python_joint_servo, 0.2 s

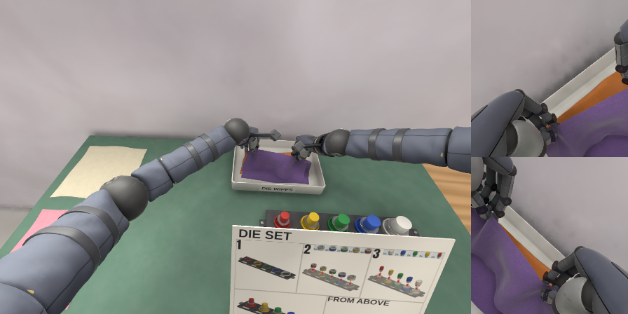R joints 90 43 -123 86 50 -25 69, 638 -225 87, 5 10 -99, 98 17 6, 0, tips 15 45 122, 23 55 126, 4 52 124, -13 49 122, -27 50 109. L joints 58 4 -66 64 29 -58 48, 665 -66 101, 3 -14 -99, -98 21 -6, 0, tips 16 -49 121, 25 -57 126, 4 -55 124, -11 -47 120, -27 -52 110. Torso joints 803. Base. Head 0 48. Camera 129 0 663, 67 0 -74, 0 -100 0
right.servo_j([1.568, 0.749, -2.147, 1.501, 0.866, -0.441, 1.197])
right.gripper.move(0.000)
right.move_thumb(0.015, 0.045, 0.122)
right.move_index(0.023, 0.055, 0.126)
right.move_middle(0.004, 0.052, 0.124)
right.move_ring(-0.013, 0.049, 0.122)
right.move_little(-0.027, 0.050, 0.109)
left.servo_j([1.008, 0.071, -1.144, 1.108, 0.503, -1.011, 0.840])
left.gripper.move(0.000)
left.move_thumb(0.016, -0.049, 0.121)
left.move_index(0.025, -0.057, 0.126)
left.move_middle(0.004, -0.055, 0.124)
left.move_ring(-0.011, -0.047, 0.120)
left.move_little(-0.027, -0.052, 0.110)
torso.move(0.803)
base.move(0.000, 0.000, 0.000)
head.move(0.000, 0.839)

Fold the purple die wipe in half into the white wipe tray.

right.servo_j([1.592, 0.763, -2.147, 1.528, 0.941, -0.466, 1.137])
right.move_thumb(0.020, 0.076, 0.104)
right.move_index(0.019, 0.035, 0.116)
right.move_middle(0.005, 0.042, 0.120)
right.move_ring(-0.013, 0.050, 0.122)
right.move_little(-0.028, 0.050, 0.109)
left.servo_j([1.014, 0.085, -1.134, 1.156, 0.528, -1.066, 0.841])
left.move_thumb(0.020, -0.076, 0.103)
left.move_index(0.019, -0.035, 0.116)
left.move_middle(0.004, -0.046, 0.120)
left.move_ring(-0.012, -0.047, 0.120)
